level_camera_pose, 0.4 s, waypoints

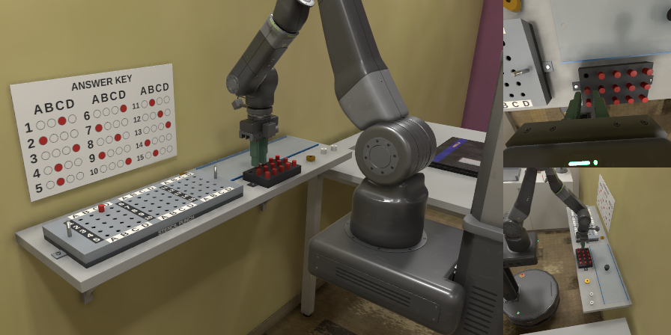R 24 432 1175, 0 100 0, 66 0 75, 22. Base. Camera 498, 0 36 93, 100 -1 0
R506608544500600500566500575022 B500500500

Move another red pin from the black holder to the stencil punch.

R506614544500600500565500576022 B500501500
